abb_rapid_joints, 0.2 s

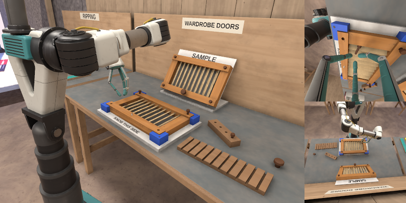R joints 99 10 -105 82 -80 101 -73, 451 -8 112, -19 -38 -91, 82 -57 7, 22, tips 0 -18 200, 15 9 200, -15 8 200. Torso joints 319. Base. Camera -345 -696 549, 77 48 -42, 53 -85 0
MoveAbsJ [98.6,9.7,-105.4,82.2,-79.6,101.4,-73.2], vmax, fine, tool0;
g_MoveTo 21.8;
Set_thumb [0.0,-17.6,199.7];
Set_index [14.8,8.7,199.7];
Set_middle [-14.9,8.4,199.6];
Set_torso [318.6];
Set_base [0.0,0.0,0.0];

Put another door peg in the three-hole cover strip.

MoveAbsJ [97.6,8.1,-108.2,80.9,-81.4,100.1,-77.5], vmax, fine, tool0;
g_MoveTo 22.1;
Set_thumb [0.0,-17.7,199.7];
Set_index [15.1,9.1,200.0];
Set_middle [-15.3,8.5,199.1];
Set_base [-0.1,0.0,0.0];
